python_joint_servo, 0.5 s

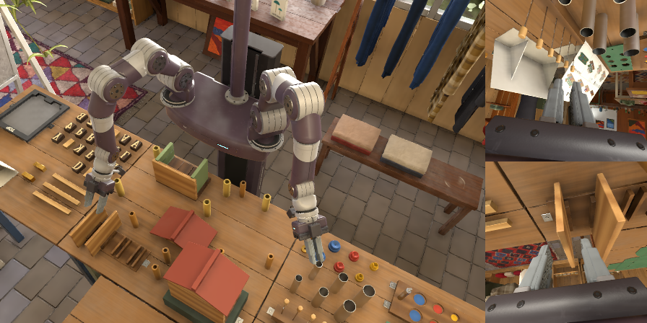R joints 11 38 43 90 -13 -26 2, 514 -252 122, 57 0 -82, -1 100 -1, 44. L joints 49 9 43 114 0 -36 0, 347 523 282, 50 58 -65, -76 65 1, 14. Torso joints 832. Base. Camera 886 503 1352, -55 -26 -80, -50 86 6
right.servo_j([0.188, 0.664, 0.757, 1.577, -0.232, -0.461, 0.033])
right.gripper.move(0.044)
left.servo_j([0.864, 0.158, 0.759, 1.984, 0.000, -0.629, -0.007])
left.gripper.move(0.014)
torso.move(0.832)
base.move(0.000, 0.000, 0.000)

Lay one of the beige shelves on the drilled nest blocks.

right.servo_j([0.193, 0.758, 0.735, 1.492, -0.270, -0.455, 0.067])
right.gripper.move(0.007)
left.servo_j([0.864, 0.157, 0.759, 1.985, 0.001, -0.630, -0.007])
